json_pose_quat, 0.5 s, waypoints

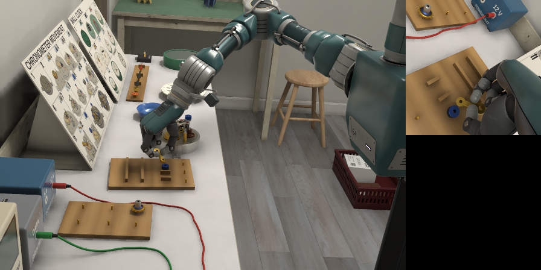R 521 -175 40, 0 0 -100, 91 42 0, 0, tips 17 35 107, 19 54 108, 6 44 65, -10 42 58, -22 41 52. Camera 600 920 623, -15 -89 -43, -99 13 8
{"arm": {"position": [0.521, -0.175, 0.040], "rotation": [0.000, -0.539, -0.842, 0.002], "gripper": 0.000, "thumb": [0.017, 0.035, 0.107], "index": [0.019, 0.054, 0.108], "middle": [0.006, 0.044, 0.065], "ring": [-0.010, 0.042, 0.058], "little": [-0.022, 0.041, 0.052]}}

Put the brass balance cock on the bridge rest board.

{"arm": {"position": [0.509, -0.137, 0.040], "rotation": [0.002, -0.682, -0.731, 0.002], "thumb": [0.018, 0.039, 0.105], "index": [0.019, 0.051, 0.106], "little": [-0.021, 0.041, 0.052]}}
